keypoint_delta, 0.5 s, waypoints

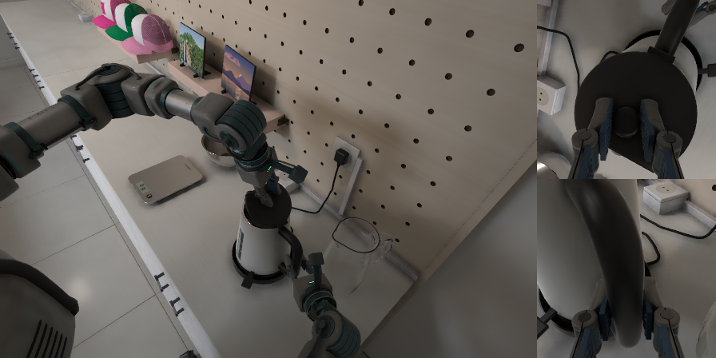R 100 634 375, -24 38 89, 97 -1 26, 22. L 31 481 452, 28 94 17, -49 29 -82, 23. Camera 757, 4 69 72, 100 -5 0

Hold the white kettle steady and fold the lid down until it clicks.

R501500500519498505477499494 L487525527506498478497508475
